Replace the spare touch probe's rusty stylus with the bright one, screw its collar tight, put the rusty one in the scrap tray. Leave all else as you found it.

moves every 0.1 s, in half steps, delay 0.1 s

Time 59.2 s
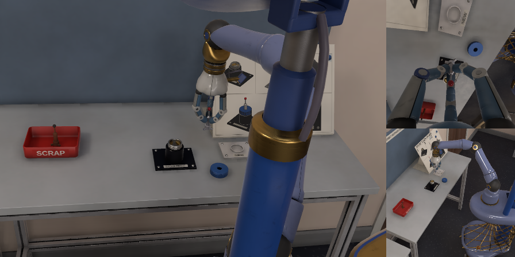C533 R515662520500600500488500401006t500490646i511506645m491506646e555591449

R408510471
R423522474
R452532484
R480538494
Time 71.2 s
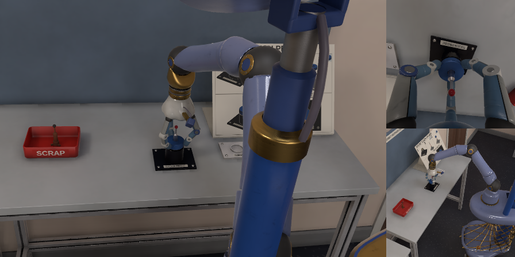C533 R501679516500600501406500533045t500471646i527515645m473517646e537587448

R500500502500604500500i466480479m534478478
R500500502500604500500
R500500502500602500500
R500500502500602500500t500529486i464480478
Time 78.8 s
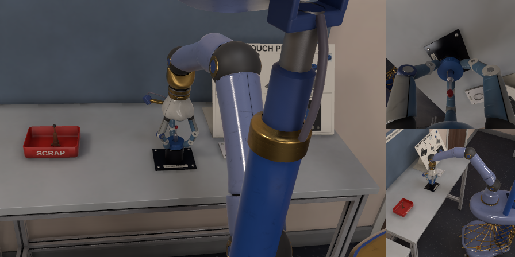C533 R500679516500600500584500554046t500468646i527515646m474516646e523585444

R500500498498602500500
R500500500500602500500
R500500500500594498500e485500495
R500500500500558500500
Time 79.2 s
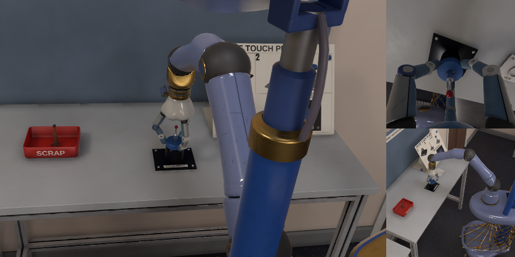C533 R500679516500600500598500482046t500469646i527515645m473516646e519585443

R500500500500522500500
hold
hold
R500500500500496500500t500512496i485494494m514489494
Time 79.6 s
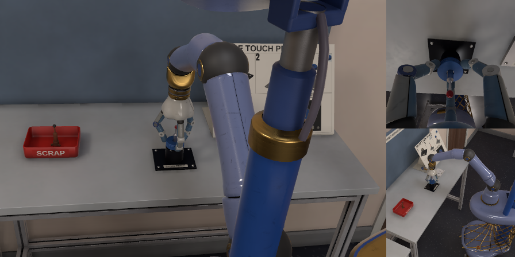C533 R500679516500600500596500472046t500469646i527515645m473516646e519585443

R500500500500494500500t500504499i495498499m505496499
R500500500500490500500t500499500i501500500m500501500
R500500498500478500500t500499500m500501500
R500500498500446500500t500498500i502500500m499501500
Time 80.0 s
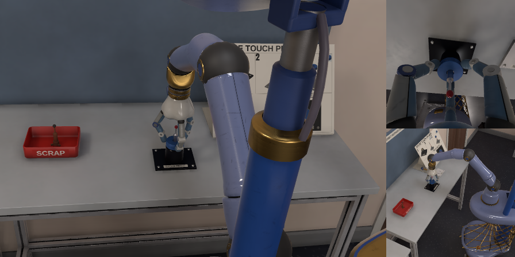C533 R500679516500600499598499481049t500467646i528516646m472516646e519585443

R500500500500414502500t500498500i502501500m498501500
R500498500502400502500t500497500i502501500m497502500
R500498500502398500500t500499500m498501500
R500498500500398500500t500498500i502501500m498501500
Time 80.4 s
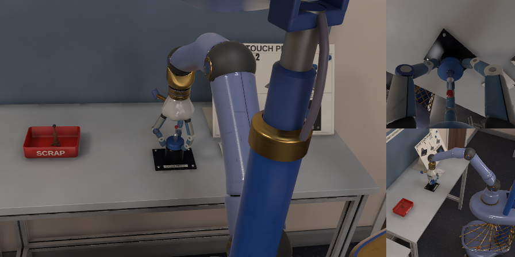C533 R500679516500600500587499549055t500464646i530517646m469518646e523585444

R500500500500398500500i502501500m498501500
R500500500500396500500
R500500500500398500500
R500500500500398500500t500499501i501501501e529504510
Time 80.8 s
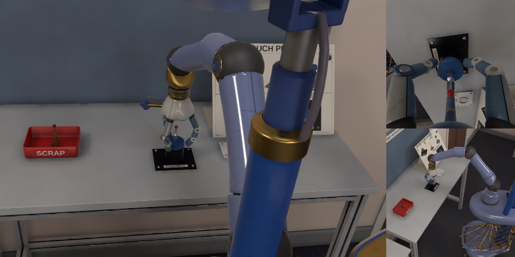C533 R500679516501600500520500598058t500463646i532518646m468519646e527585445

R502500500500396500500
R502500500500398500500
R500500500500398500500
R500498500500398500500
